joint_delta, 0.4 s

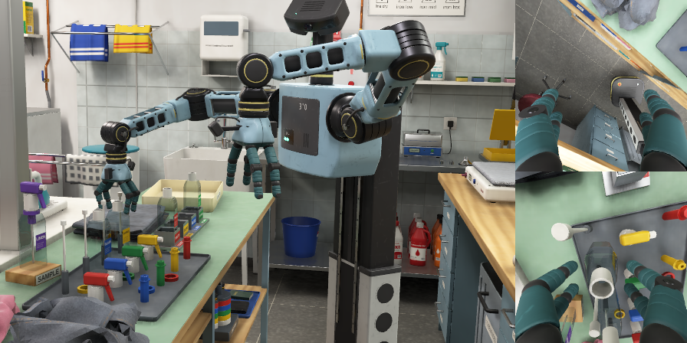R joints 90 64 -104 84 -89 76 67, 502 -396 166, -1 0 -100, -68 73 0, 65, tips 19 -39 131, 19 42 132, -19 42 131, -19 -42 131. L joints -13 126 14 105 -56 79 -69, 429 368 362, 0 0 -100, 0 -100 0, 112, tips 19 66 131, 19 -66 131, -19 -66 131, -19 66 131. Torso joints 841. Base. Camera 979 1504 599, -44 -88 -16, -90 44 2

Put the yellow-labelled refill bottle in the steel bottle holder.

R458486492482488448504472t500509500i500491500m500491500r500510500 L499501501499501500500500 B500500500
